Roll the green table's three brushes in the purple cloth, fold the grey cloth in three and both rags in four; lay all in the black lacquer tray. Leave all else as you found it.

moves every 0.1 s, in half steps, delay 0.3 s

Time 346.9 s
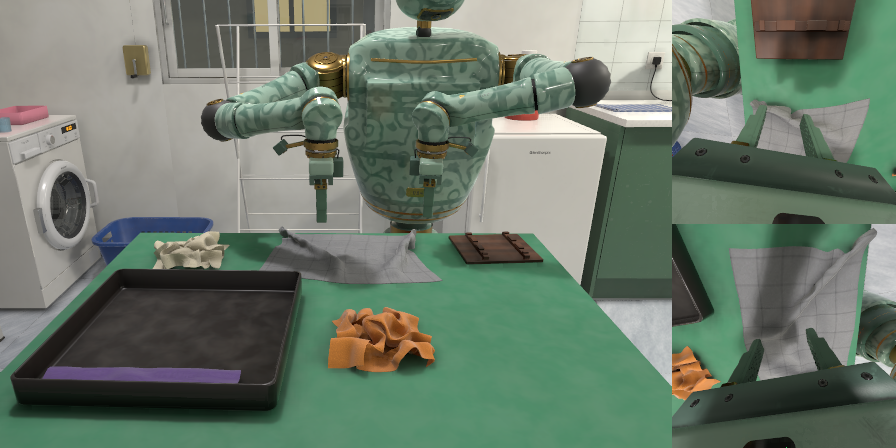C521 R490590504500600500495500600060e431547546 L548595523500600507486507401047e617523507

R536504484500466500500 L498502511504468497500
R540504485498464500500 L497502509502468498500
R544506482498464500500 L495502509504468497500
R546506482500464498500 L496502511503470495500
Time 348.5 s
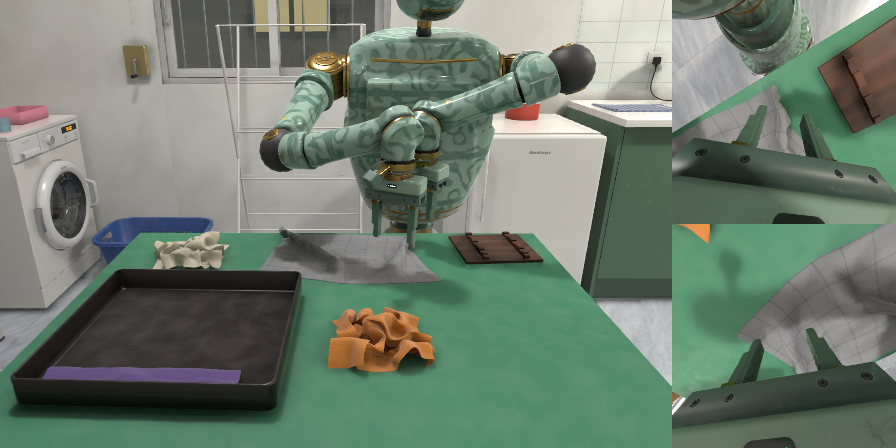C521 R527597490500600500409500541060e466560527 L545599531501599517574510434047e609517507

R533514490498468498500 L495506507501474496500
R527514493500470498500 L497506507501476496500
R521514494500472500500 L497508507501478496500
R518516497498472500500 L497508507501480496500
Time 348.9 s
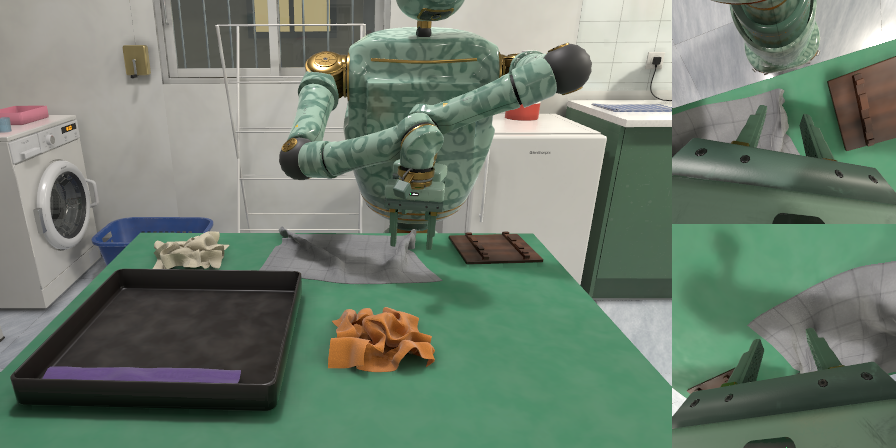C521 R535600487500600500401500517060e477565526 L543601533501598519587509452047e607517508

R514518498498474500500 L497510507501480496500
R512522498500474500500 L499514504501480494500
R510528498500474498500 L499518504501482494500
R508530499500474498500 L499518504501482494500
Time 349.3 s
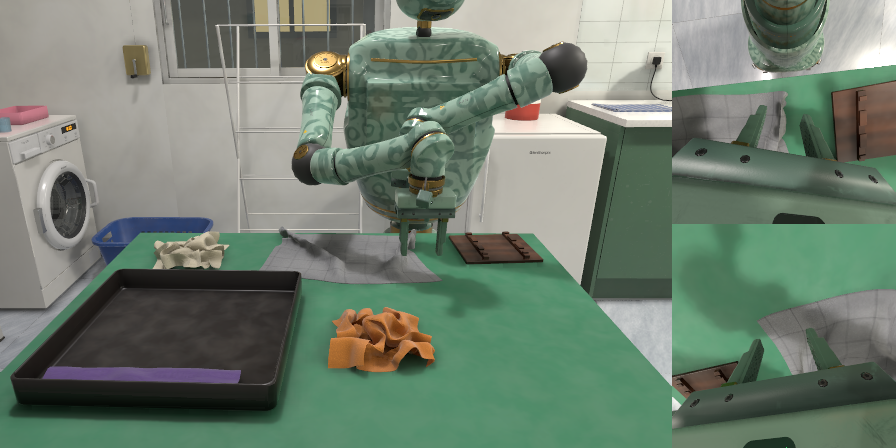C521 R540604485500600500400500495060e483568527 L543602534501598521594506467047e605516508

R506526501500478500500 L499516504501484496500
R504520501498486500500 L499512504502490498500
R502510500498492500500 L500506502500496498500
R500502500
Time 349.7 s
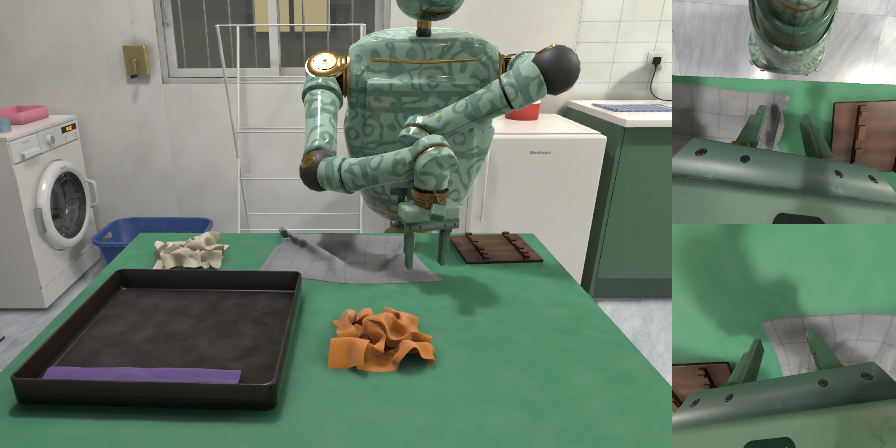C521 R542610485500600501403500475060e487573529 L542606535503598522598501481047e602517508

hold
L500500502
R500500502 L500502500
R500506502 L500508500
R500512500500500500503 L500516502
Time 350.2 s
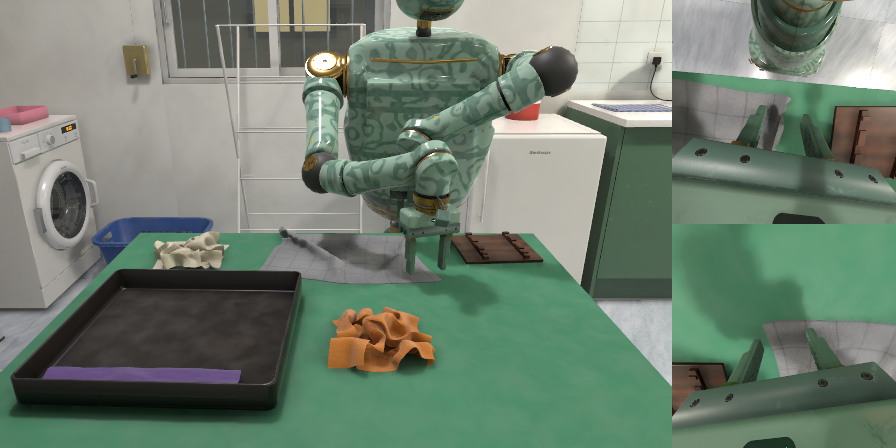C521 R542612485500600500405500470060e488574531 L542608535504598522599500484047e601518508

R500514500 L498524502
R500516500500500500504e508512511 L498526500
R500512500 L498520500
R502508502500500500489 L500514502500500500491
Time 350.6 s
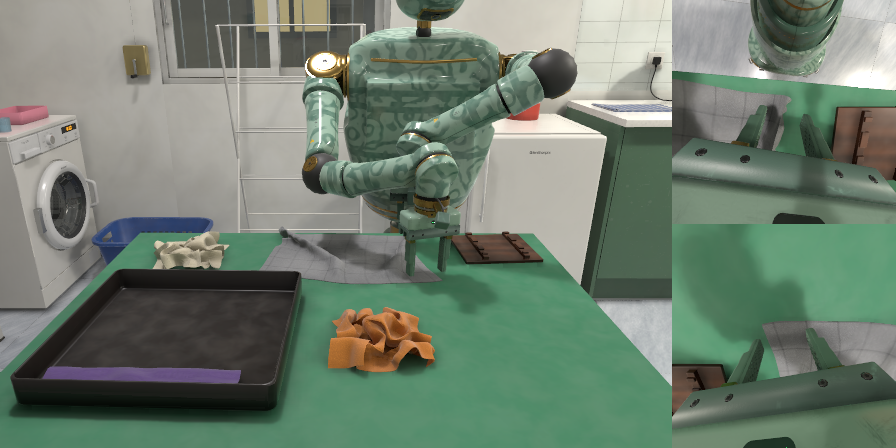C521 R542614485500600500405500470060e489575531 L542610535504597522599500484047e600519508

R504506501
R509506503500500498487 L500502500500500500483
R513506506
R518506509502500498490 L502500500500500500492
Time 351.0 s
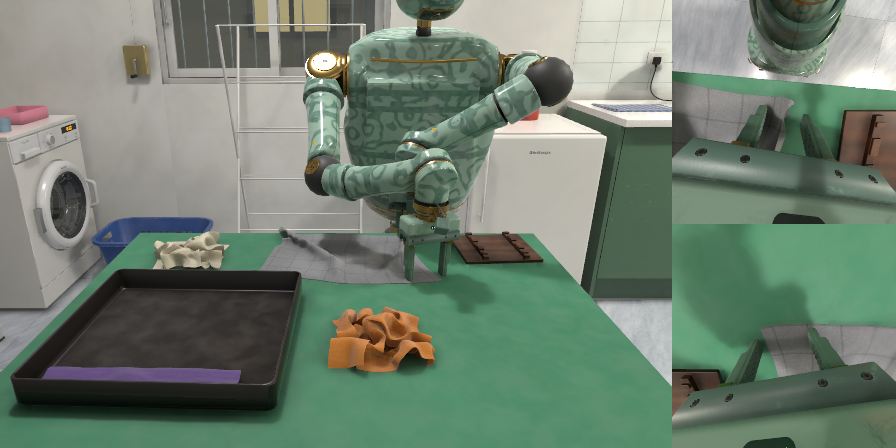C521 R542616485499600500404499470056e490576532 L542615535504597522599500484047e599523508

R520506509504500497490
R522506508501500496490 L502498500500500500493
R524506510501500496485 L502498500
R522506512502500498490 L502498500500500500493
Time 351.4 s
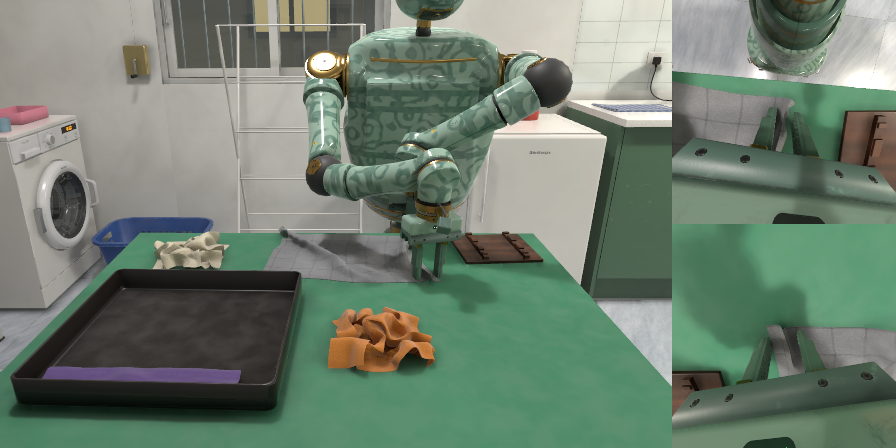C521 R543616485498600499404498471036e491576532 L542615535504597522599500484022e599523508

R522506510502500498490
R520506509502498498490 L502500500500500502495
R516506507502500498492
R511506506503500495492
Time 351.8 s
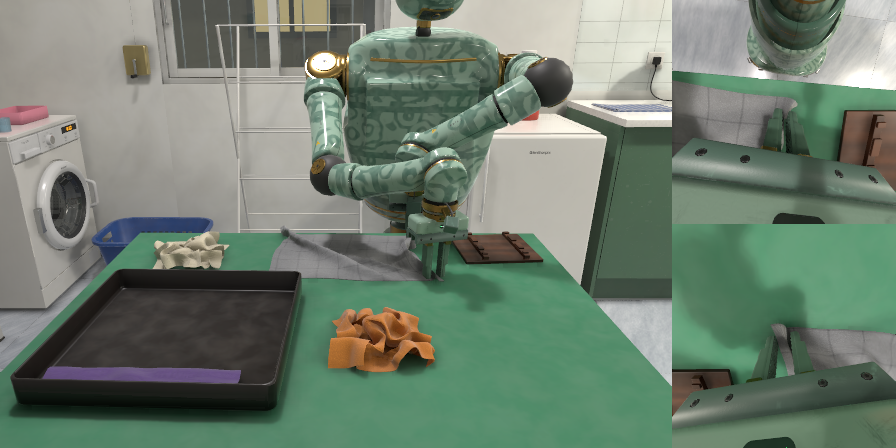C521 R547616486499600499404498471020e493576532 L542615535504597522599500484007e599523508

R509506506503500495493
R507506505502500498500
hold
hold
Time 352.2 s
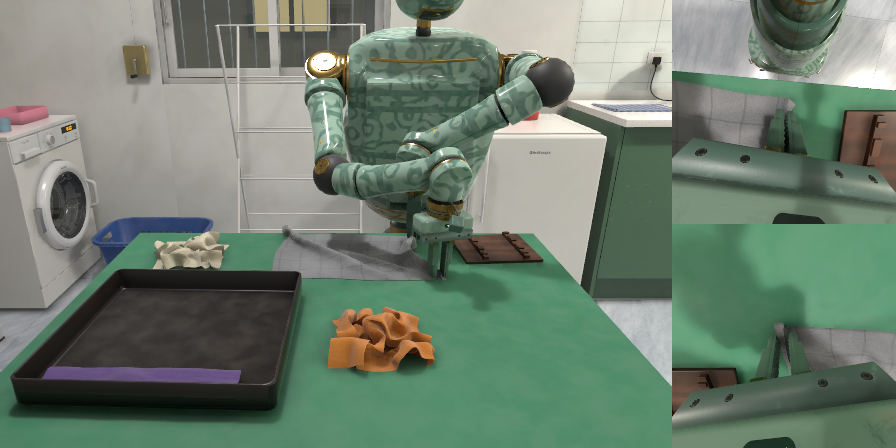C521 R549616486499600499404499471014e495576532 L542615535503597522599501484002e600523508

hold
hold
R503494504 L504490499
R500480500 L502476500
R495462495 L500464500
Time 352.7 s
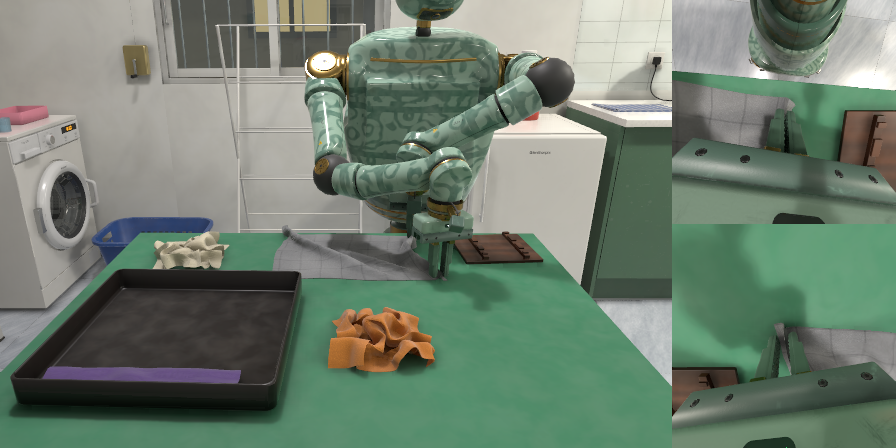C521 R549616486499600499404499471014e495576532 L542615535503597522599501484002e600523508

R493454495 L498460500
R491454495 L498458500
R491458494 L500460500
R493464495e484468478 L500466500
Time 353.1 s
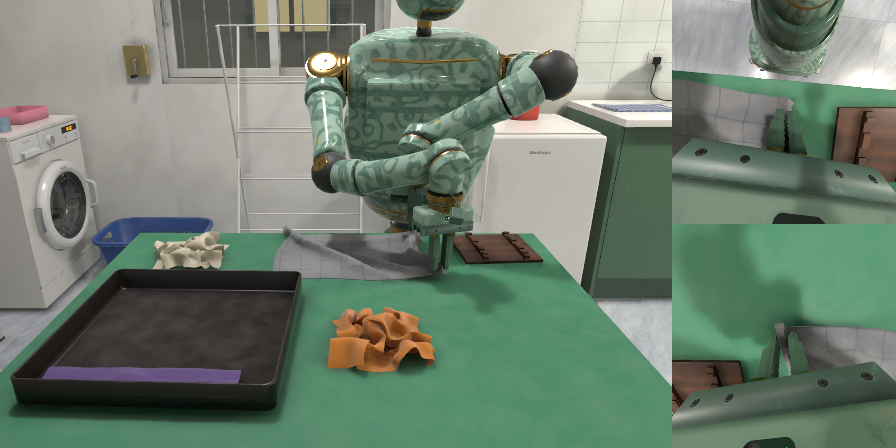C521 R549611486500600500404500470014e494574531 L542609535503597522599501484002e601520508

R495472497e484470480 L500476500
R496484499 L500486500
hold
hold
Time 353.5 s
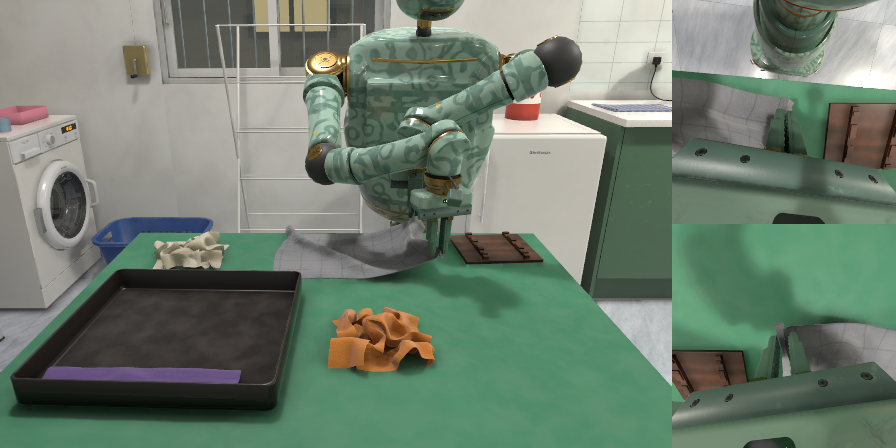C521 R547602485500600500404500470014e491568526 L542601534503597522599501484002e602514508

hold
hold
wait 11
R500498500500500500494
hold
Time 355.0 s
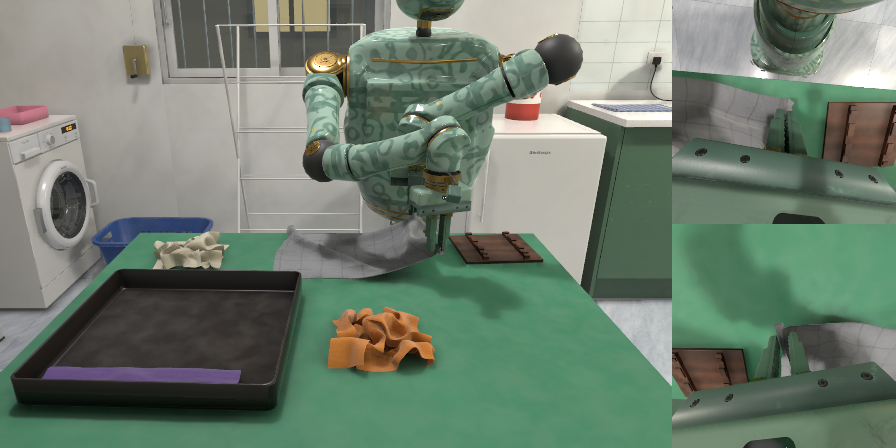C521 R547601485500600500404500470014e489566525 L542600534503597522599500484002e603513509

hold
hold
hold
hold
